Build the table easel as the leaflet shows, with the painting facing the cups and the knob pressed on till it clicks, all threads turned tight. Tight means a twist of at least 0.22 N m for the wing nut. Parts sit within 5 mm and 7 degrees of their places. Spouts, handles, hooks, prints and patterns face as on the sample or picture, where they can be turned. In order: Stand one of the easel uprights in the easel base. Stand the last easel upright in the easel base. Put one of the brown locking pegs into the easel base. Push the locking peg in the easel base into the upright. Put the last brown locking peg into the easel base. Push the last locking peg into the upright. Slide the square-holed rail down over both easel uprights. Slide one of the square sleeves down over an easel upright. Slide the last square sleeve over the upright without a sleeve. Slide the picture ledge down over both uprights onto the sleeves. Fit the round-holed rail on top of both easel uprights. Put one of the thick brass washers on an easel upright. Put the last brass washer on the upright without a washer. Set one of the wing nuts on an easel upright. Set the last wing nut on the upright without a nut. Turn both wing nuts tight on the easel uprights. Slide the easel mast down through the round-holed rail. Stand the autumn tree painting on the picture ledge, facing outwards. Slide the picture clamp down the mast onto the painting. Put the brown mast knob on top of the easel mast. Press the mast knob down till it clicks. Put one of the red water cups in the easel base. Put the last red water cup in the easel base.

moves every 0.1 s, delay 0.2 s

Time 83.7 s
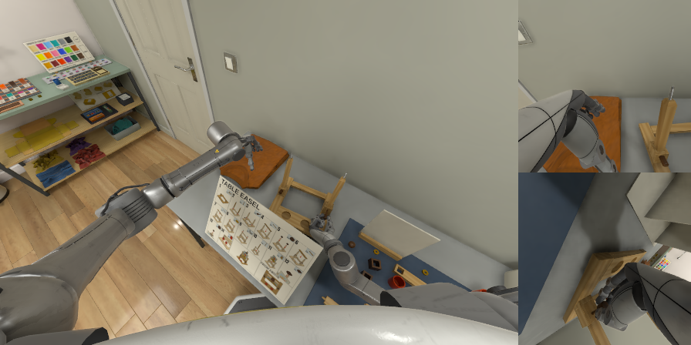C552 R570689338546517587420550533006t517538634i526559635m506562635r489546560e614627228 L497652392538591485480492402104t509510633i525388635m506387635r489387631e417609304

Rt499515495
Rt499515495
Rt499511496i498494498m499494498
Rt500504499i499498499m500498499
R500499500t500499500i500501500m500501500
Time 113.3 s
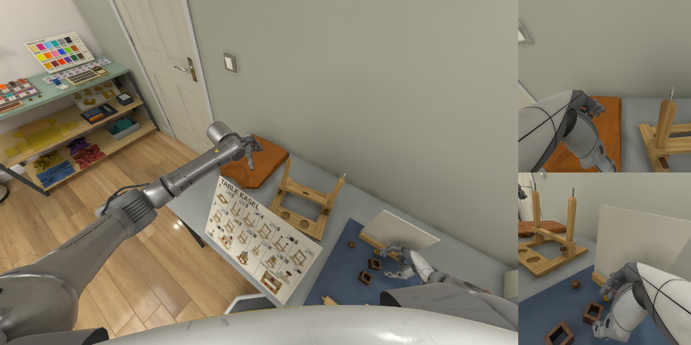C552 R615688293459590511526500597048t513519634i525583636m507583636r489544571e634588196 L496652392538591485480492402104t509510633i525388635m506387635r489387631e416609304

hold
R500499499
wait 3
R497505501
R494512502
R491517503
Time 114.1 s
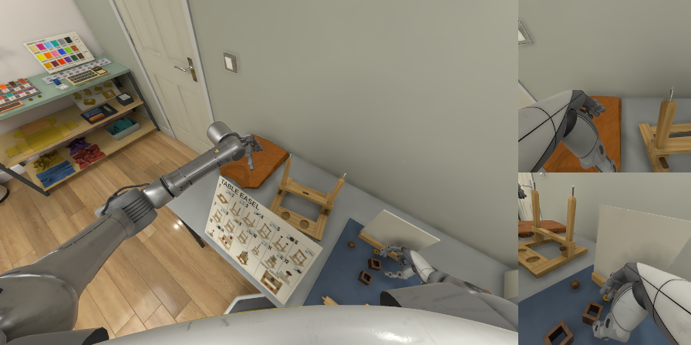C552 R615689293459591511526500597048t513519634i525583636m507583636r489544571e634589196 L496652392538591485480492402104t509510633i525388635m506387635r489387631e416609304

R490518502
R493514501
R495508500
hold
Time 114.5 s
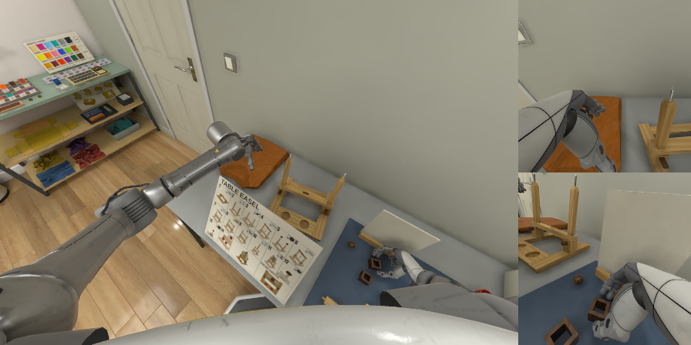C552 R612695294459591511526500597048t513519634i525583636m507583636r489544571e631595197 L496652392538591485480492402104t509510633i525388635m506387635r489387631e416609304

R499500499
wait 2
Rt500501500i500498500m500497499
Rt501505500i500495500m500494499
Ri500495500
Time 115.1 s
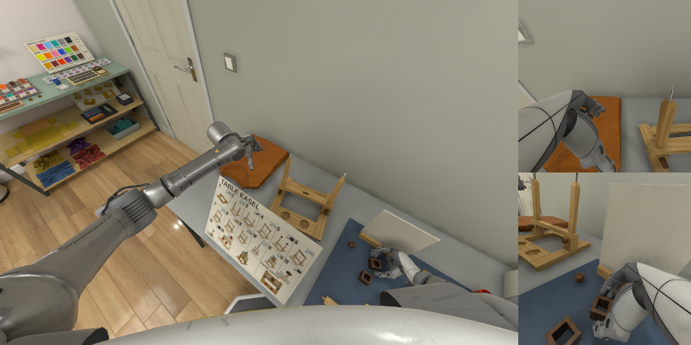C552 R611697295459591511526500597048t513519634i525583636m507583636r489544571e630597198 L496652392538591485480492402104t509510633i525388635m506387635r489387631e416609304

R499499499i500495500m500495500
Rt501503500i500495500m500496500
Rt500503500i500495500m500496500
Rt501503500i500494500m500496500
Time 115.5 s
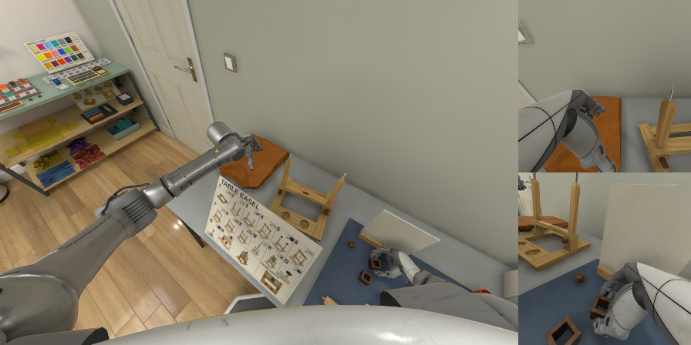C552 R611697295459591511526500597037t514523634i525577636m507576635r489544571e630597198 L496652392538591485480492402104t509510633i525388635m506387635r489387631e416609304

Rt501504500i500494500m500496500
Rt500499500i500499500m500496500
Rt501510498i500495498m500497498r500500499
R499498499t502521495i499490497m500493497r500500497
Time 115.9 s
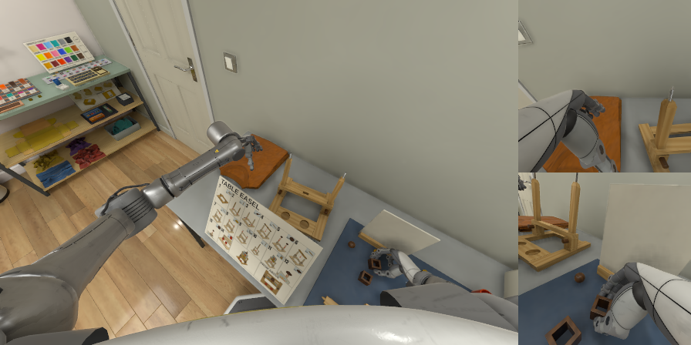C552 R611697295459591511526500597031t514525634i526572636m507572635r489544571e630597198 L496652392538591485480492402104t509510633i525388635m506387635r489387631e416609304

R498490499t503530491i498486496m500489496
R496481501499501500500t503528491m499488496r500500497
R484470507498501501500t503528491i498484495m499487495r500500497
R470462516497501502500t503528491m499486495r500500497
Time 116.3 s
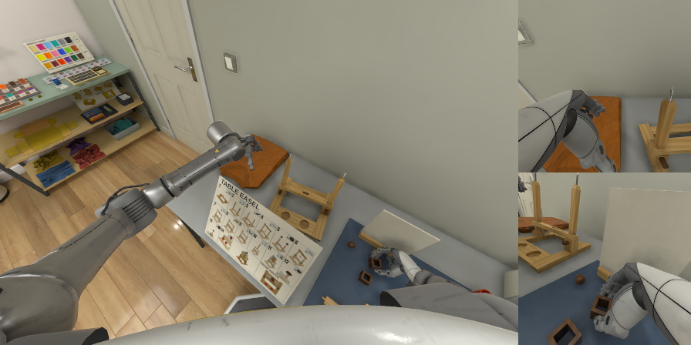C552 R611693295459591510526501596028t515527634i526572636m507572635r489544568e632594197 L496652392538591485480492402104t509510633i525388635m506387635r489387631e416609304

R461461524497501501500t502527491r500500497e526477533
R457462530497500501500t502528491r500501497e526481543
R457463534497500502500t503528491r500501497
R457465536t503528491r500501497
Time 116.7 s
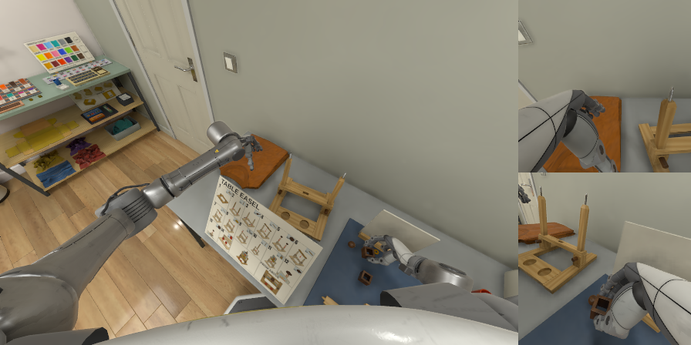C552 R598680303458590508528505596028t515527634i526571636m506572635r489544564e639587204 L496652392538591485480492402104t509510633i525388635m506387635r489387631e416609305

R458466538498500501500t503528491r500501498
R459467539498501501500t503528491
R461467542498501501500t503528491r500502499
R462468543498501500500t503528491
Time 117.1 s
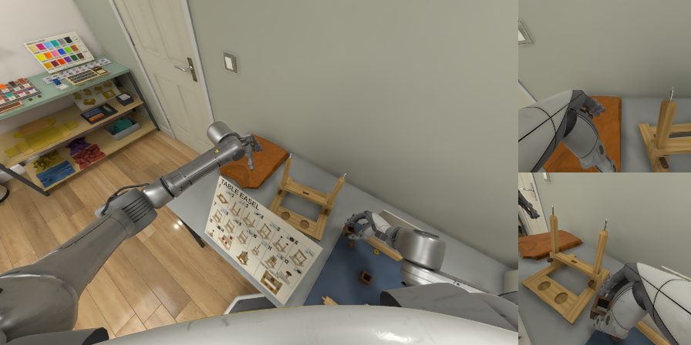C552 R580665318456590505528509596028t515527634i526571636m506572635r489545561e646585225 L496652391538591485480492402104t509510633i525388635m506387635r489387631e416609304

R463468544499502500500t503528491e492513560
R463468545499502501500t503528491
R464469547499503501500t503528491
R465469548499503500500t503528491
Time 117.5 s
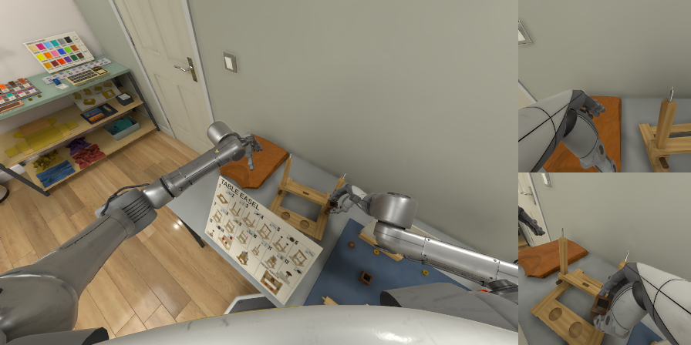C552 R563651339456590504531512594028t515527634i526571636m506572635r489547560e643591254 L496652391538591485480492402104t509510633i525388635m506387635r489387631e416609304

R466470548499503500500t503528491
R467471549499504500500t503528491e472507560
R468473550499504500500t503528491
R469473551499505500500t503528491
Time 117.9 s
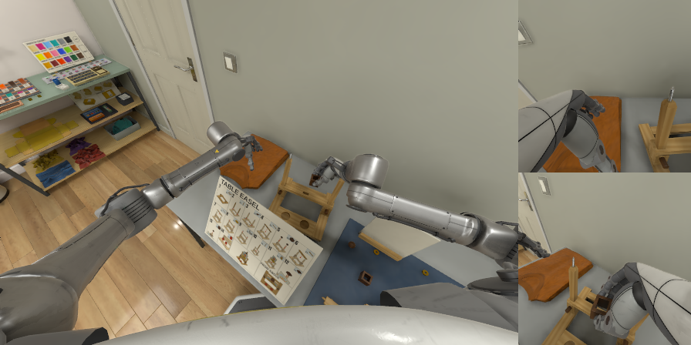C552 R549639360455589504536514592028t515527634i526571636m506572635r489547560e633596279 L496652391538591485480492402104t509510633i525388635m506387635r489387631e416609304

R471476550498505501500t503528491
R473480547498506501500t502528491
R480489534499505500500t502528491e471498533
R487497520499504500500t502528491e480499520
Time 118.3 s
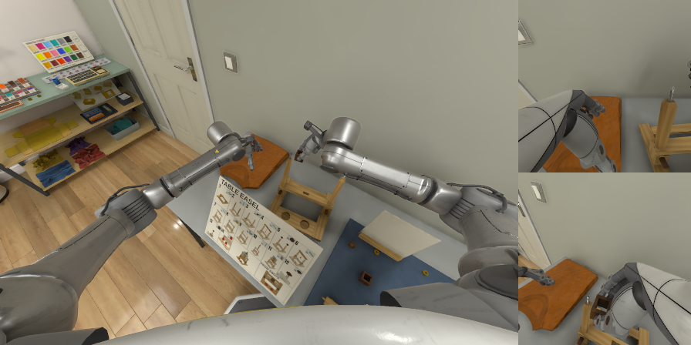C552 R538631379455589503541517590028t515527634i526571636m506572635r489547560e622597296 L497652391538591485480492402104t509510633i525388635m506387635r489387631e416609303

R494500508500503500500t502528491e489501509
Rt502528491
Rt502528491
Rt502528491
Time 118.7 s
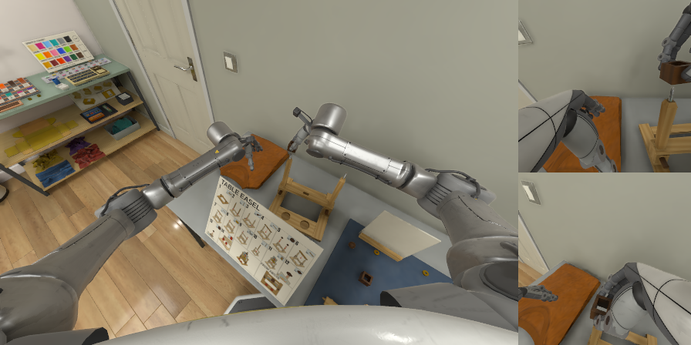C552 R534629388455589505546519587028t515527634i526571636m506572635r489547560e613596306 L497652391538591485480492402104t509510633i525388635m506387635r489387631e417609303

R499501499t502528491
R499505498500501500500t502528491
R498509497t502528491
R498512496500501499500t502528491
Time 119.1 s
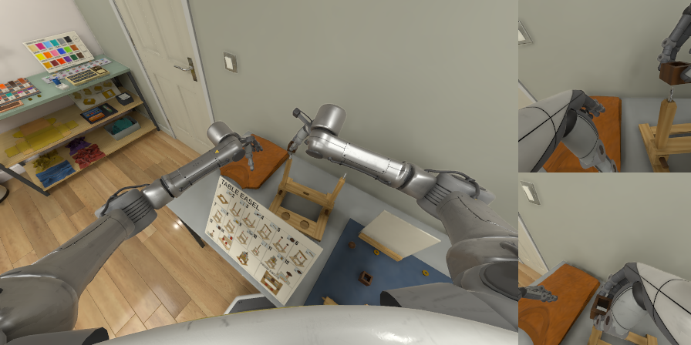C552 R534630388455589505546519587028t515527634i526571636m506572635r489547560e613597306 L497652391538591485480492402104t509510633i525388635m506387635r489387631e416609303

R498515495t502528491
R497519494500501499500t502528491
R497523494t502528491
R496527494t502528491
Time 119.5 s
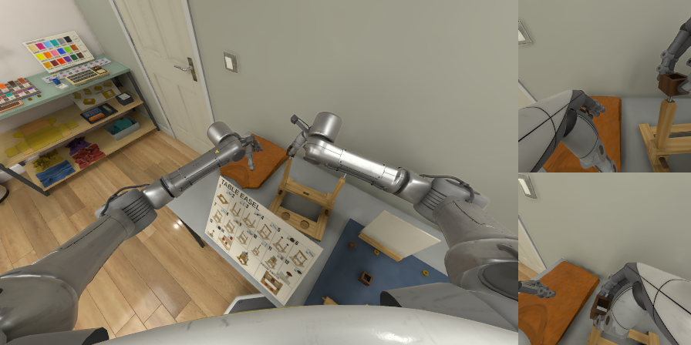C552 R533637386456590505547518586028t515527634i526571636m506572635r489547560e611601304 L497652391538591485480492402104t509510633i525388635m506387635r489387631e416609303

R496531494t502528491e495514492
R496536493t502528491e494515491
R496539492t502528491e493517489
R496542491t502528491e491519488
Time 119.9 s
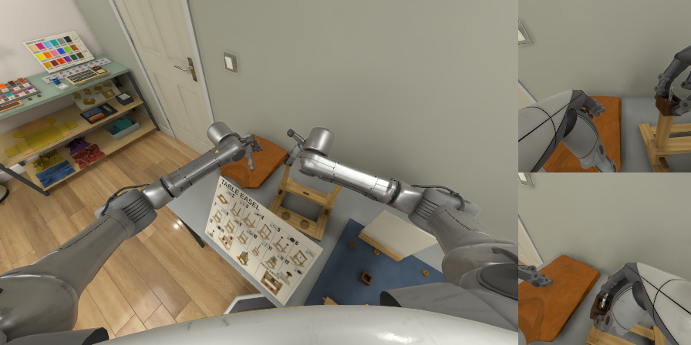C552 R532651384456590505548518586028t515527634i526571636m506572635r489547560e609607300 L497652391538591485480492402104t509510633i525388635m506387635r489387631e417609303

R496542492t502528491e489519488
R496538492t502528491e489517489
R496533493t502528491e490514491
R497526494t502528491
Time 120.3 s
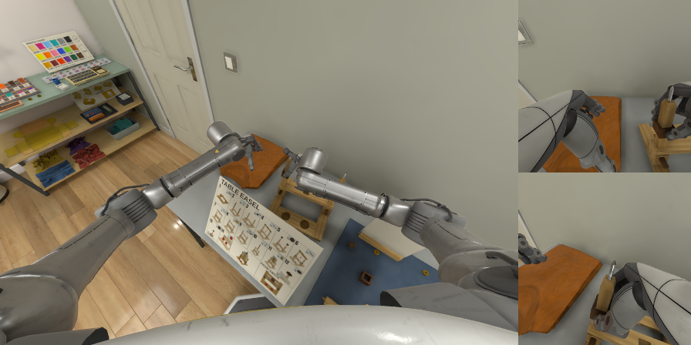C552 R531667381456590505547519586028t515527634i526571636m506572635r489547560e607613296 L497652391538591485480492402104t509510633i525388635m506387635r489387631e416609303

R498519495t502528491
R498512497t502528491
R499507498t502528491
Rt502528491
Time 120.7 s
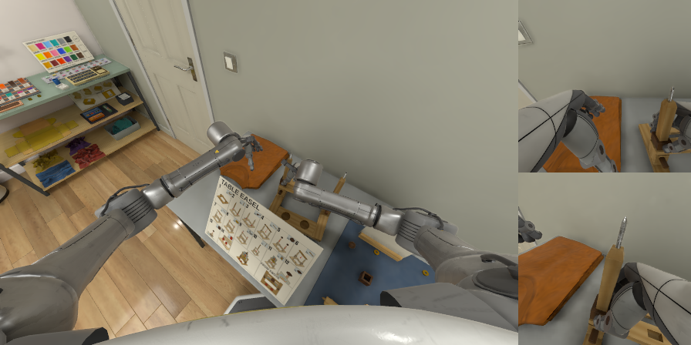C552 R530678379456590505548518586028t515527634i526571636m506572635r489547560e603618292 L497652391538591485480492402104t509510633i525388635m506387635r489387631e417609303

Rt502528491
Rt502528491
Rt502528491
Rt502522494i498488497m500490496 L499498499501500500500
Rt500507499i499496499m500496499 L496495498504498500500
Rt500499500i500501500m499500500 L490489496507496500500
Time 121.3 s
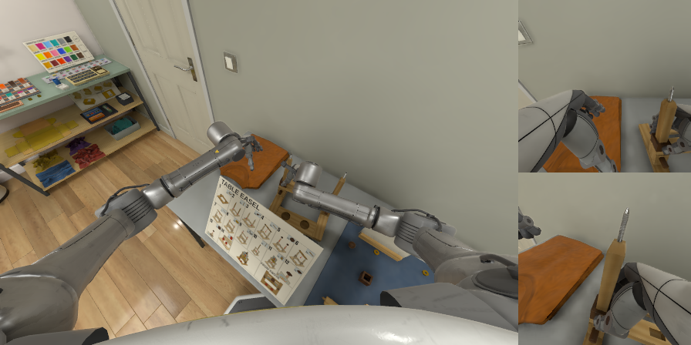C552 R530678379456590505548518586028t515527634i526571635m507571635r489547560e603619292 L497652391538591485480492402104t509510633i525388635m506387635r489387631e417609303

Rm500501500 L477477493513493501500
R499499498i500501500m500501500 L465466489518490501500
R502492498t500500499i500501500m500501500 L457460484520489500500
R506484498t500498500i500503500m500503500 L454458482521489500500
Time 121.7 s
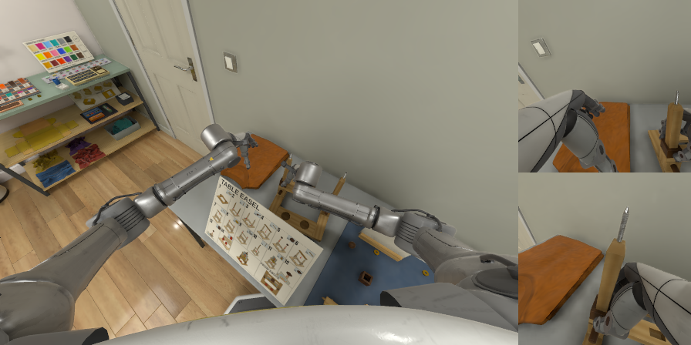C552 R530679379456590505548518586032t514524634i526572636m507573635r489547560e603619292 L490645390538593501487507401104t509510633i525388635m506387635r489387631e412613298

R514470497501499500500t499494500i500508500m500508500r500499503e518485502 L454459479521490500500
R520459493t499492500i500510500m500510500r500497506e527479501 L455460477521491499500
R523452485503499498500t499491500i500511500m500511500r500497507e532478495 L457462476521492499500
R521451475505498497500t498491500i499511500m500510500r500498507e532480489 L461467476521492499500
